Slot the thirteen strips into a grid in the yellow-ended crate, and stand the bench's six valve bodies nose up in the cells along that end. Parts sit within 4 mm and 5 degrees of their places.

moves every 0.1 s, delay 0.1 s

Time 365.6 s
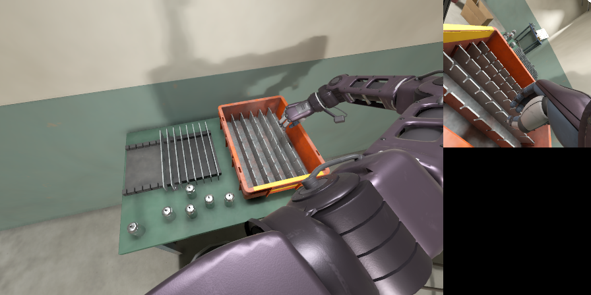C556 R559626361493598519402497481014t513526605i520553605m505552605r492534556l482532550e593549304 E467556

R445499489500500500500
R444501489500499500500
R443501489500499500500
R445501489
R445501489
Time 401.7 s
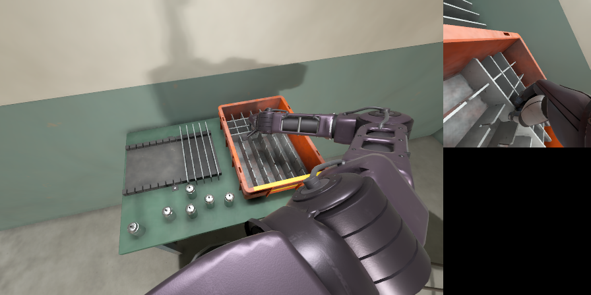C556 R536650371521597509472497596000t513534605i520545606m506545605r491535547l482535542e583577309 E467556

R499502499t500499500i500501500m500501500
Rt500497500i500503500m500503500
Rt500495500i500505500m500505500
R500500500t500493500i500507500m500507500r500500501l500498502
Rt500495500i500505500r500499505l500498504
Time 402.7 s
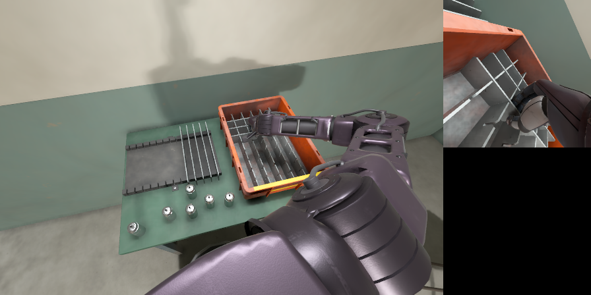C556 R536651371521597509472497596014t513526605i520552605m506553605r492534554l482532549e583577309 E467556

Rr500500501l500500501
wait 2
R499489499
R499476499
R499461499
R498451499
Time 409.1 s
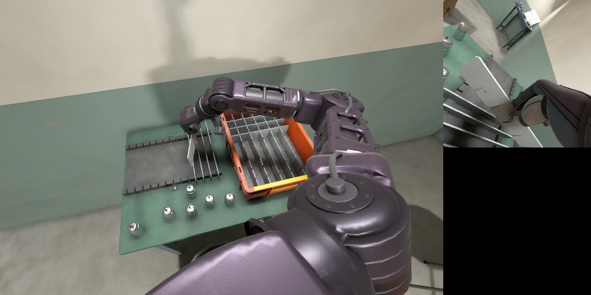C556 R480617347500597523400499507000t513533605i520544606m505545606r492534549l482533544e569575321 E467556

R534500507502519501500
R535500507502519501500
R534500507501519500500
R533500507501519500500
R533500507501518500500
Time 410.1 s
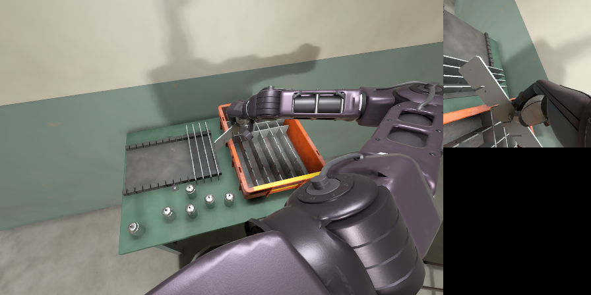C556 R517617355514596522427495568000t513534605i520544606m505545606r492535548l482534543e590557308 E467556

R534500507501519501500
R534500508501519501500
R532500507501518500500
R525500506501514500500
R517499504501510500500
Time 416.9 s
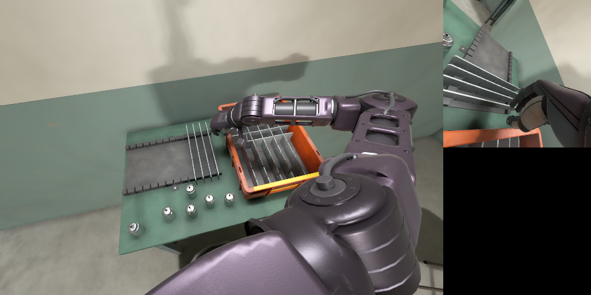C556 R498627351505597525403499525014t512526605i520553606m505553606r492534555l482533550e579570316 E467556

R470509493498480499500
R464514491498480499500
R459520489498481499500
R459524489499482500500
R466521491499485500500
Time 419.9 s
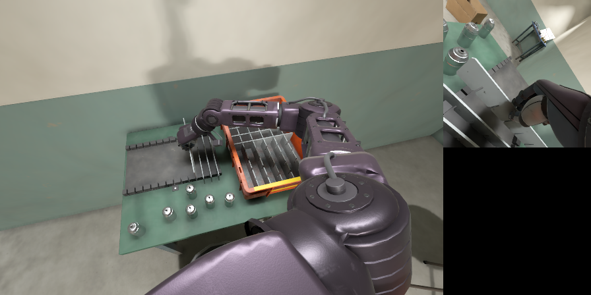C556 R471633345495598521403500477000t512534604i520545605m505546605r492534552l483533548e558579325 E467556

R512457499500505500500
R519469500501509500500r500500498l500500498
R523482500501514501500
R524489500501517501500
R527495500501518501500r499501498l500501498
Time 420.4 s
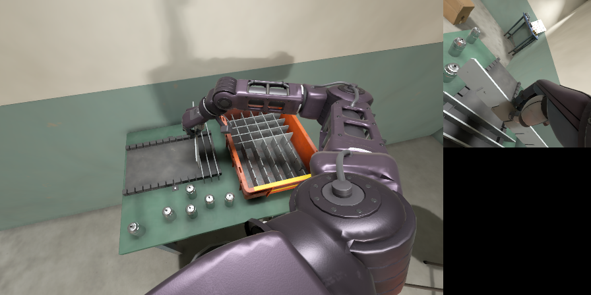C556 R481618345498597523400499496000t512534604i520545605m506546605r492534550l482533545e569571323 E467556

R529498501501518501500
R531499501501518501500
R532500501501519501500
R532500502502519500500r500501499l500501499
R531500502502518500500
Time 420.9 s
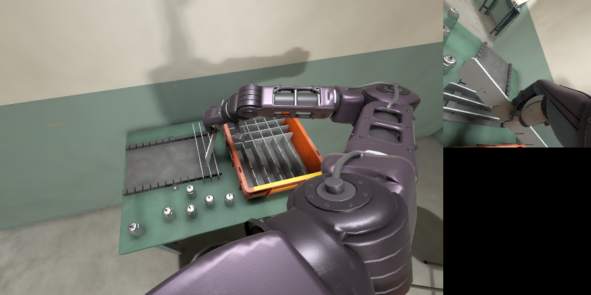C556 R498617347505597525404497529000t513534604i520545605m506546605r491535548l482534543e582564315 E467556

R532500502501518501500
R532500501501519501500
R532500501501519500500
R532500502501519500500
R532500502501519501500
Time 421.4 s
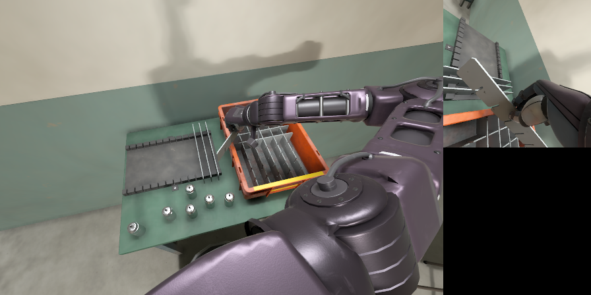C556 R515618348512596524420495559000t513534604i520545605m506546605r491536547l482535543e591555307 E467556

R533500502501519501500
R531500502501518501500
R531500502502518500500
R531500502502518500500
R530500502501518501500
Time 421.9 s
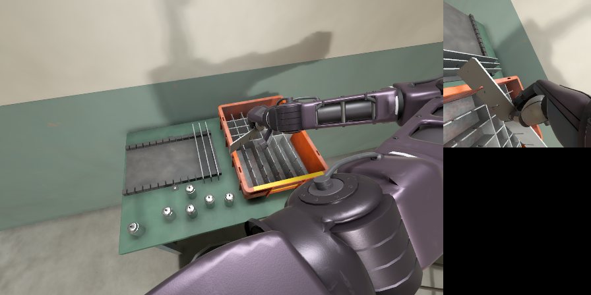C556 R533618349517596522444492582000t513534604i520545605m506546605r491536547l482535543e595546301 E467556

R524500501501514501500
R517499501501510500500
R508500500
R502500500500502499500
hold
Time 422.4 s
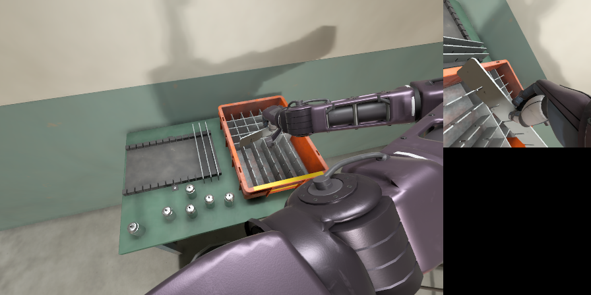C556 R541618350520596520457491590000t513534604i520545605m506546605r492536547l482535543e597543298 E467556

R498499500
R498500500
R498507499499500500500
R498514499499500499500
R497520500499502499500
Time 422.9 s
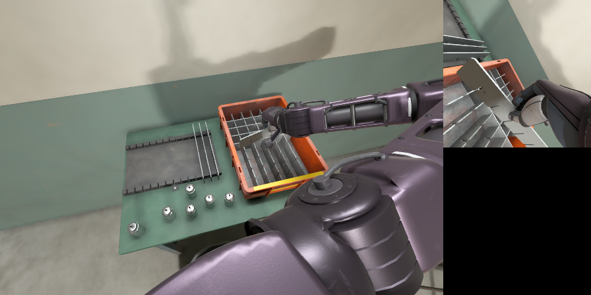C556 R541621349521596519458492590000t513534604i520545605m506546605r491536547l482535543e596545300 E467556

R497524501499504499500
R498527502499508499500
R498528502500512500500
R498522502501513500500
R498516501500512500500
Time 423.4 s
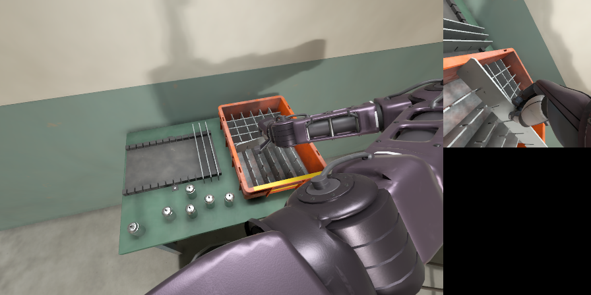C556 R540634350524596514472493596000t513534604i520545605m506546605r492536547l482535543e592557306 E467556

R498513501500507500500
R499513500
R499516499t502509497i498495498
R499517499
R499516499
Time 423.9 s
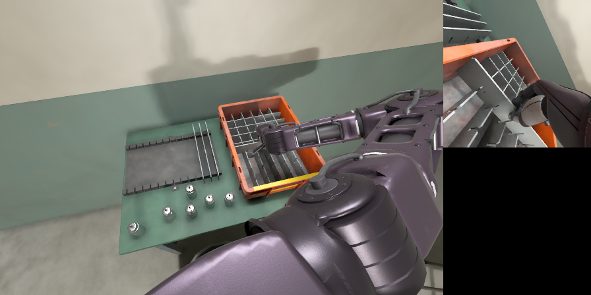C556 R540642351524596513478493597000t513534604i520545605m506546605r491536547l482535543e589563308 E467556

R500513500
R499507499
hold
hold
hold
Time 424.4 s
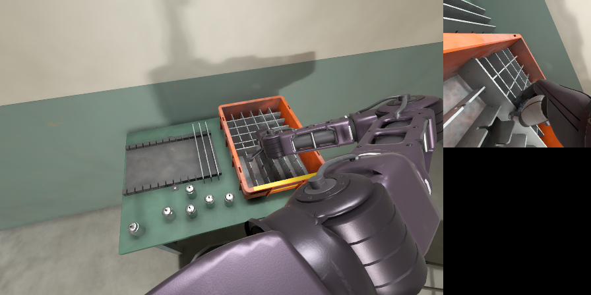C556 R540646351524596513478493597000t513534604i519545605m506546605r491536547l482535543e588566308 E467556

R499504500
R499510500
R499512500499500500500
R500511500t501507498i500496499m499497499
R500507500t500502500i500499500m500499500
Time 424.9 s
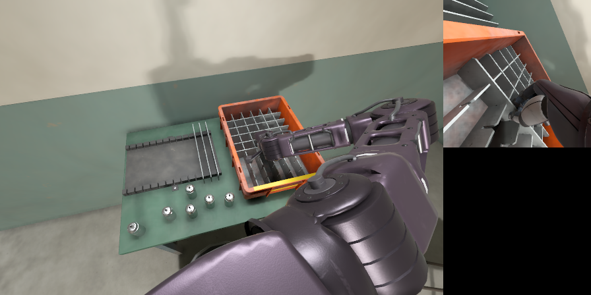C556 R540650351524596512478494597000t513534604i520545605m505546605r492536547l482535543e587568309 E467556

Rt500499500i500501500m500501500
R499501499t500497500i500503500m501503500
Rt500495500i500505500m500505500
Rt500493500i500506500m500506500r500500503l500499503
Rt500495500m500504500r500499503
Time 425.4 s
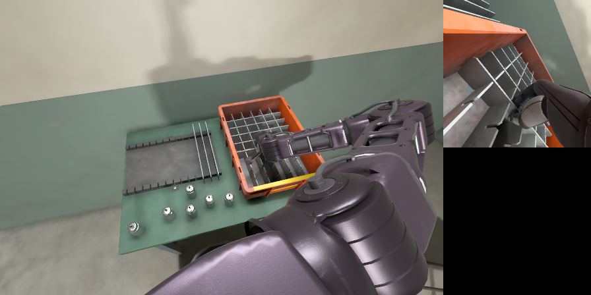C556 R540651351524596512478494597009t512529605i520550606m506551605r492535548l482535543e587569309 E467556

Rr500500504l500498505
Rr500500503l500499503
Rr500500503l500500502
Rl501500501
Rr500500502l501500501
Rl500500501
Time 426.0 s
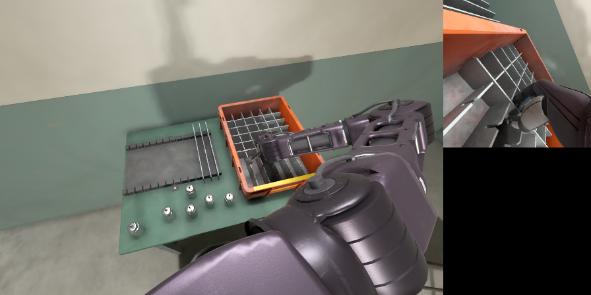C556 R540651351524596512478494597014t512526605i520553606m506553605r492535554l482533549e587569309 E467556

Rl500500501
Rr500499501l500500501
R499498499
R499493499
R499486500r500500501
R500476500
R499467500
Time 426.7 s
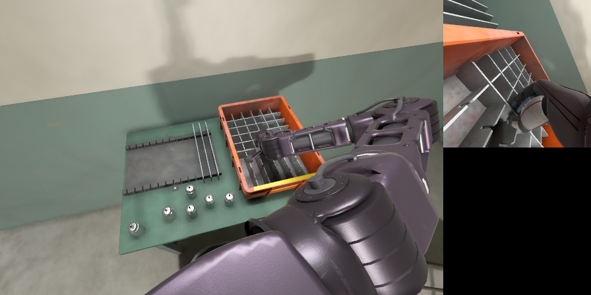C556 R540645351524596512478493597014t512526605i520553606m506553605r492534555l482533550e589565308 E467556

R499458499
R499454499
R500461499
R499473500
R499486500
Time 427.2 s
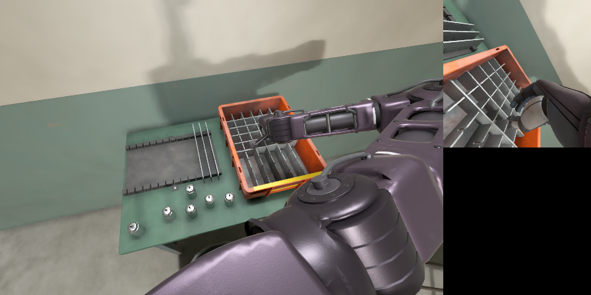C556 R540626351524596512478493597014t512526605i520553606m506553605r492534556l482533550e593554305 E467556

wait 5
R499500500
hold
hold
hold
B496501500
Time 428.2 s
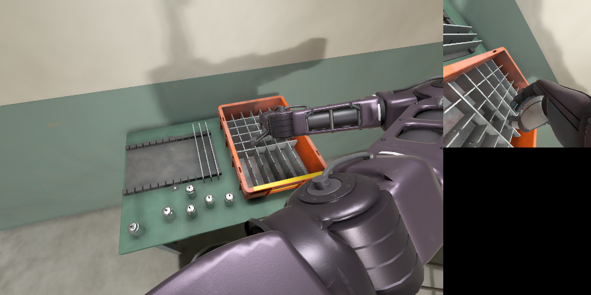C556 R540625351524596512478494597014t512526605i520553606m506553605r492534556l482533550e593553305 E467556

B485506500
B470512500
B457517500
B452518500
R500499497 B453518501
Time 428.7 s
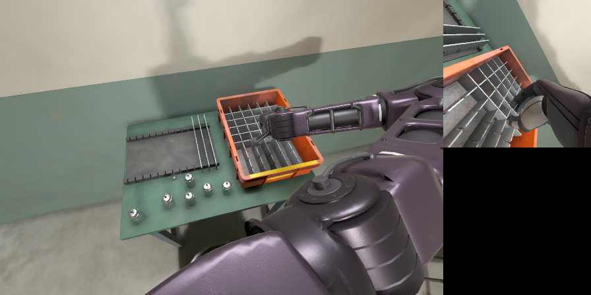C556 R540625350524596512478493597014t512526605i520553606m506553605r492534556l482533550e593553305 E467556

B461515501
B475510500
B490504500
hold
hold
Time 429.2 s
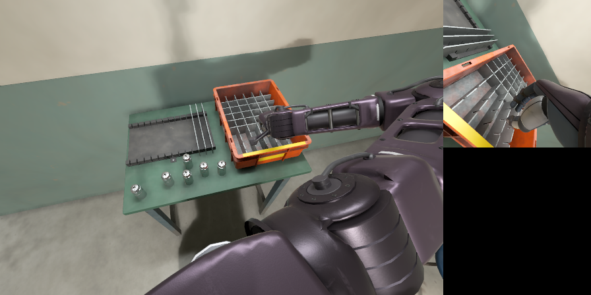C556 R540625352524596512478493597014t512526605i520553606m506553605r492534556l482533550e592554306 E467556

hold
hold
hold
hold
hold
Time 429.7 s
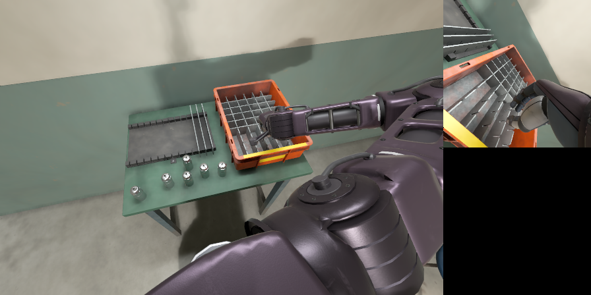C556 R540625351524596512478493597014t512526605i520553606m506553605r492534556l482533550e593553305 E467556

R498500501
R495500501500497500500
R490500502500493500500
R484500504499488500500
R479500507499484499500
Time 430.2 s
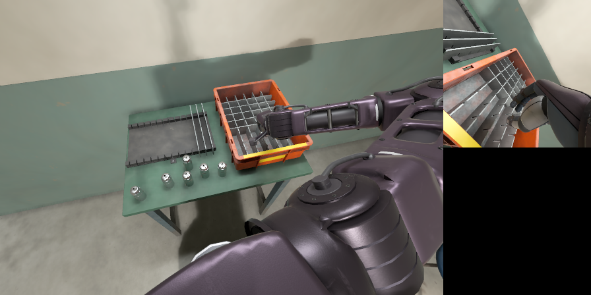C556 R536625352523596514469494595014t512526605i520553606m506553605r492534556l482533550e592555306 E467556

R476501508499482499500
R475501508499482500500
R475501508499482500500
R475501508499482500500
R475501508499482500500
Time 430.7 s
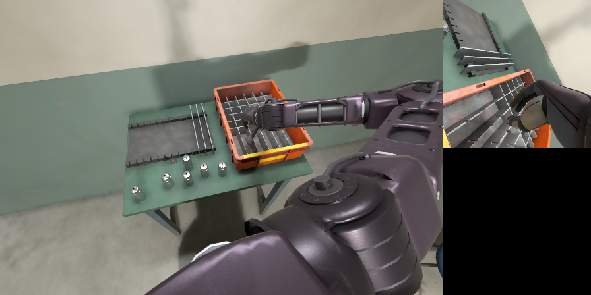C556 R524626357519596518440497580014t512526605i520553606m506553605r492534556l482533550e589560309 E467556

R476501508499482500500
R476501508499482500500
R475501508499481500500
R475501508499481500500
R476501508499482500500
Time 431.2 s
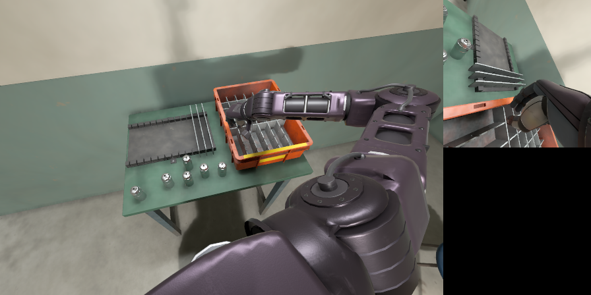C556 R511627361512597521417498555014t512526605i520553606m506553605r492534556l482533550e584565313 E467556

R476500508499482500500
R476501507499482499500
R476502508500481499500
R476502508500481500500
R477503508499482500500
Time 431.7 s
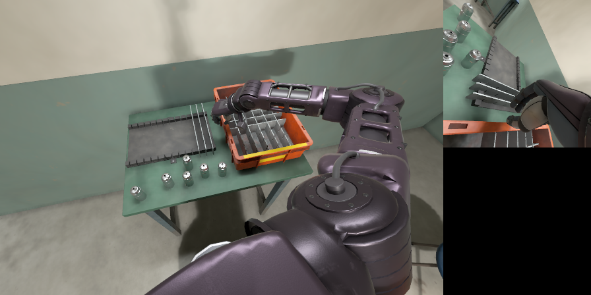C556 R499628366505597523403499525014t512526605i520553606m506553605r492534556l482533550e575570319 E467556

R476505507499482500500
R470509509499481500500
R464514512499481500500
R460520514500482499500
R461524513500483499500
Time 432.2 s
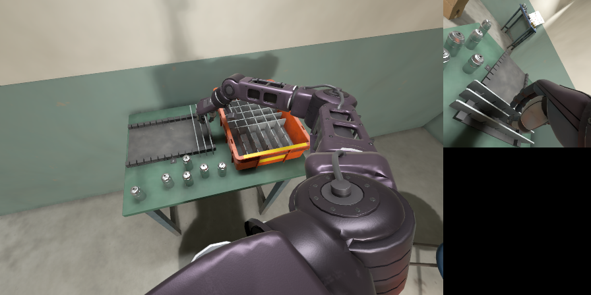C556 R482634372498598521400500492014t512526605i520553606m506553605r492534556l482533550e556578327 E467556

R468520510500487500500
R478515507500491500500
R490507503501495500500
hold
R500499499
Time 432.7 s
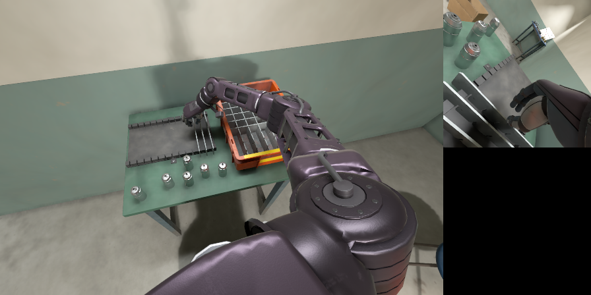C556 R472641376495598520403500477014t512526605i520553606m506553605r492534556l482533550e541582328 E467556

hold
R499500499
R499505499
R500511499
R500518498
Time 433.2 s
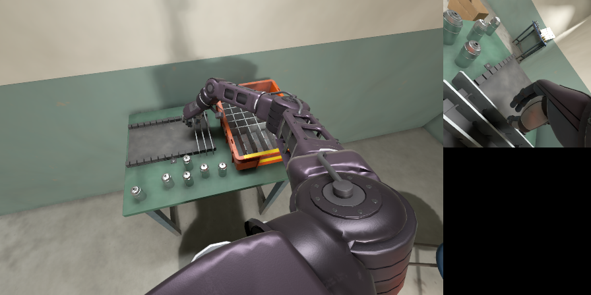C556 R472643376495598520403500477014t512526605i520553606m506553605r492534556l482533550e540584328 E467556

R500521499
R499519499
R499515499e492504499
R499508498
hold
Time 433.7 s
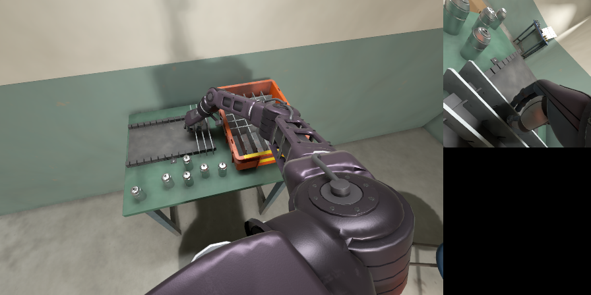C556 R472652376495598520403500477014t512526605i520553606m506553605r492534556l482533550e536587327 E467556

hold
Rt500506500i500494500m500495500
hold
Rt500506500i500494500m500495500
R500499499t500506500i500493500m500495500
R500498499t500505500m500495500
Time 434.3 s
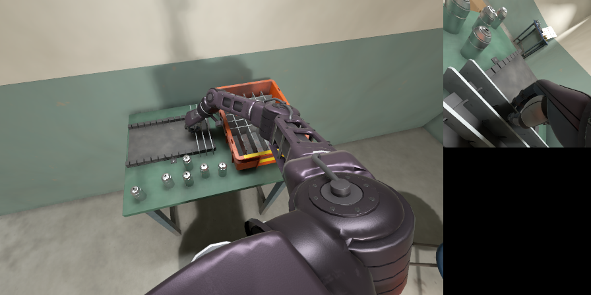C556 R472652376495598520403500477002t512532605i520547606m506548605r492534556l482533550e536587327 E467556

R500490499t500501499i500498499m500495500
R500479499t501507497i499496498m499499498r500500499
R499463499t501512495i498495497m499498497r500500497l500500498
R500452499l501500498
R502447498m500496498
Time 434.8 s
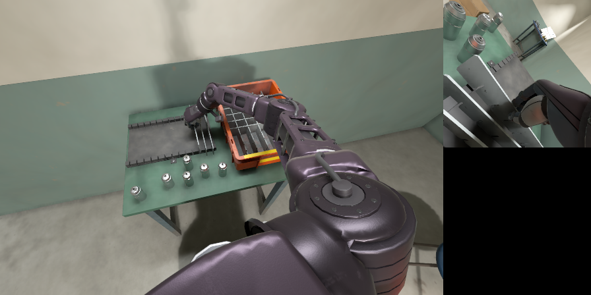C556 R472641376495598520403500477000t512534604i520544605m505546605r492534554l482533549e542581329 E467556

R506448498500501500500t502509497i499495499r500500498l501501498
R512457497500505500500r500500498
R518469497500509500500r500500498l500500498e528481499
R522480497501514501500
R523488496501517501500t501510497r500500498l500500498
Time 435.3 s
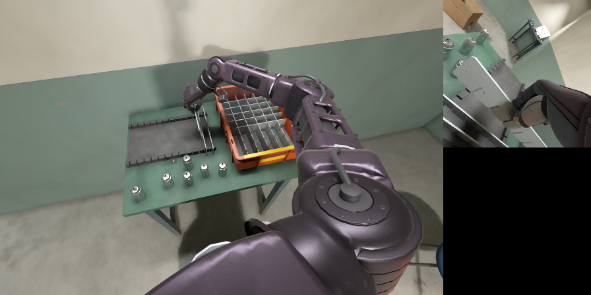C556 R478620375497598521401500487000t512534604i520544606m506546605r492534551l482534546e555571330 E467556

R525494495501518501500
R527497495501518501500
R529499496501518501500r500501498l500501498
R530499496501519501500
R530499495501519501500
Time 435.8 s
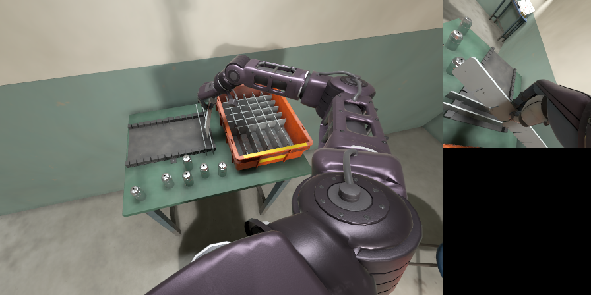C556 R492617374503597524402498520000t512534605i520544606m506546605r492535548l482534544e570567323 E467556

R530500495501518500500
R530500496501518500500r499501499
R530500496502519501500
R530500496502519501500
R530500496501519501500
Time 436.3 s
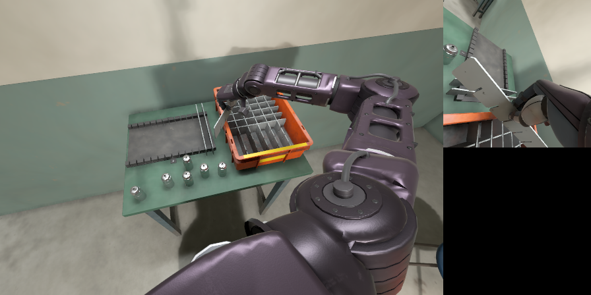C556 R509617372510597524414496551000t512534605i520544606m506546605r491536547l482535543e582562316 E467556

R529499496501519500500
R529499496501519500500
R530500496501519501500
R531500497501518501500
R530500497501518500500
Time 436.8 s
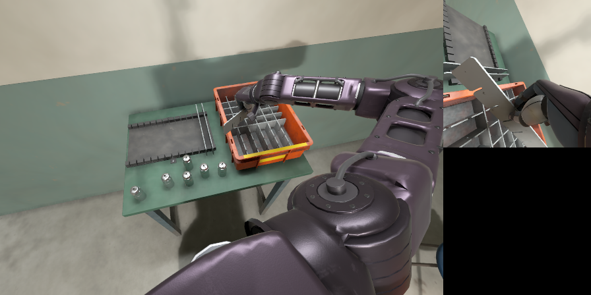C556 R525617370516596522436493577000t512534605i520544606m506546605r491536547l482535543e589557309 E467556

R528500496501517500500
R522499497501514500500
R515499498501510500500
R507500499501506500500
R502500499
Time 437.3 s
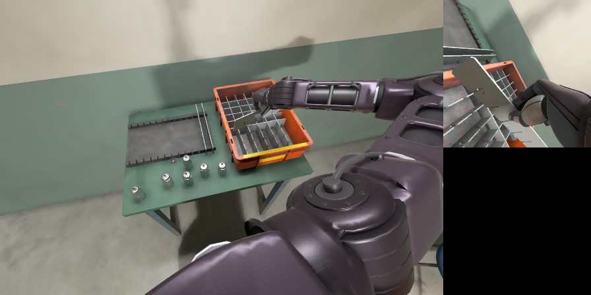C556 R537617369520596519457491590000t512534605i520544606m506546605r491536547l482535543e592553306 E467556

hold
hold
R498507499502500499500
R498515498504502497500
R498521499504505497500
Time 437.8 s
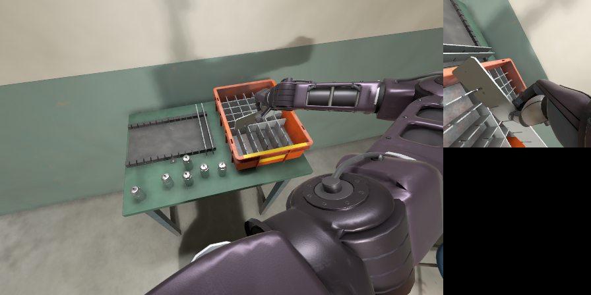C556 R537619369522595521458490590000t512534605i520544606m506546605r491536547l482535543e591555307 E467556

R498524500503508498500
R498527501502512499500
R498528502501514499500
R498522502500514499500
R498516502500512500500
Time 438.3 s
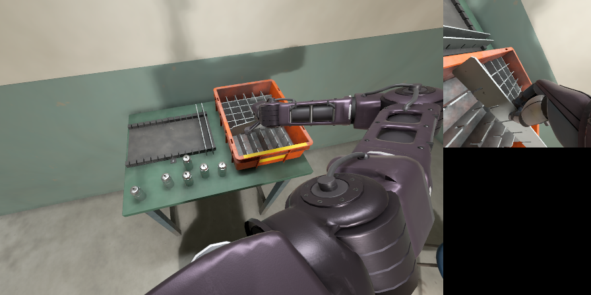C556 R537633370528594519475488596000t512534605i520544606m506546605r491536547l482535543e585566312 E467556

R498512501500507500500t503510497
R499513499
R500515499
R499517499e495507502
R499516499e495504503
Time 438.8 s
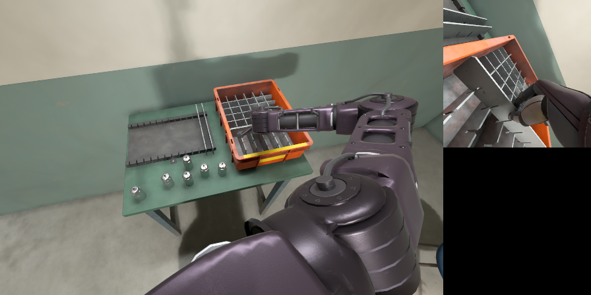C556 R537641370530594516484488598000t513534605i520544606m506546605r491536547l482535543e581571314 E467556

R499513499e496504502
R499507499
R499502499
hold
hold
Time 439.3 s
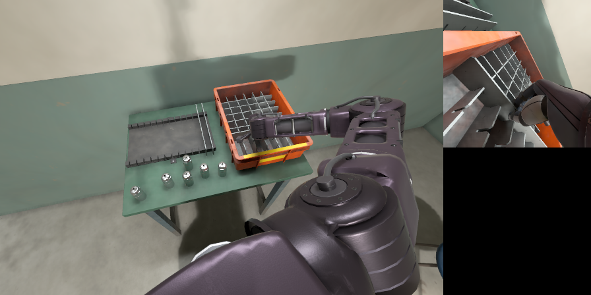C556 R537646370530594517484488598000t513534605i520544606m506546605r491536547l482535543e580572314 E467556

hold
hold
R500499500
hold
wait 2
R499504499t501510496
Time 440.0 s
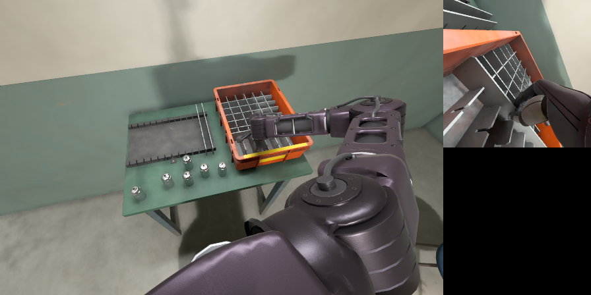C556 R537646370530594517484488598000t513534605i520544606m506546605r491536547l482535543e580572314 E467556

R499509499
R499512499501500500500
R499511499t501507497i499496498m499497499
R499507499t500503500i500499500m500499500
Rt500499500i500501500m500501500
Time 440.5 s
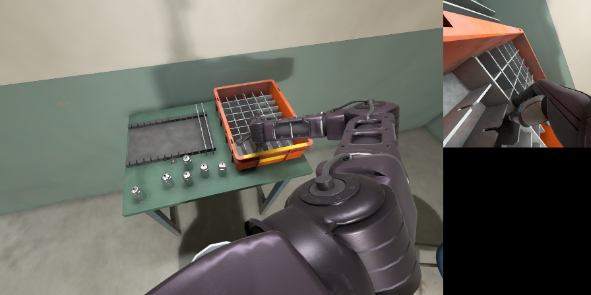C556 R537651370530594517484487598000t512534604i520544606m505546605r491536547l482535543e579575314 E467556

Rt500497500i500503500m501503500
Rt501495500i500505500m500505500
Rt501492500i499509500m500507500r500500503l500500502
Rt500495500i500506500m499503500r500499503l500499503
Rr500498506l501498505
